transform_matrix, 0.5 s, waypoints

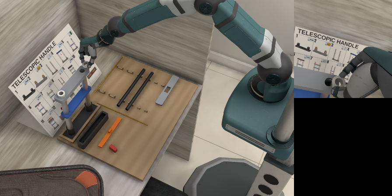R 708 238 320, 1 37 -93, 98 -18 -7, 11, tips 15 29 124, 15 66 125, 6 45 62. Base. Camera -82 989 1456, 34 -51 -79, -83 -56 1
matrix: 0.194 0.981 0.006 0.708 0.910 -0.183 0.372 0.238 0.366 -0.066 -0.928 0.320; gripper: 0.011; thumb: 0.015 0.029 0.124; index: 0.015 0.066 0.125; middle: 0.006 0.045 0.062
base: 0.000 0.000 0.000

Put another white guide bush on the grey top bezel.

matrix: 0.210 0.976 -0.060 0.714 0.919 -0.176 0.353 0.252 0.334 -0.130 -0.934 0.312; gripper: 0.000; thumb: 0.016 0.040 0.121; index: 0.017 0.055 0.122; middle: 0.006 0.044 0.063
